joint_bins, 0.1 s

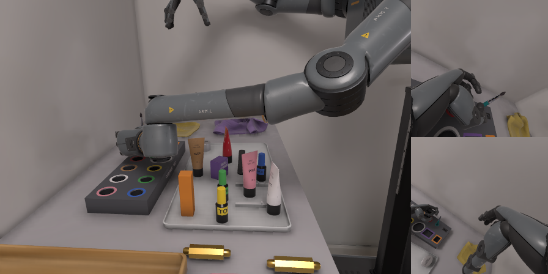R joints 81 53 -48 91 -116 91 -130, 603 -69 1176, 0 0 -100, 100 0 0, 96, tips 17 -13 122, 29 106 123, 6 107 125, -18 107 121. L joints 39 32 -31 57 119 -34 11, 724 111 876, 6 -98 -20, -98 -10 17, 10, tips 18 -28 108, 26 -65 109, 6 -44 75, -13 -40 66. Torso joints 672. Camera 428 842 1108, 14 -94 -31, -99 -13 -4

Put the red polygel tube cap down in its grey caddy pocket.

128 128 128 128 128 128 128 255 128 128 128 128 128 128 128 128 128 128 128 128 128 129 128 129 128 128 129 28 128 128 128 128 128 128 128 128 128 128 128 128 128
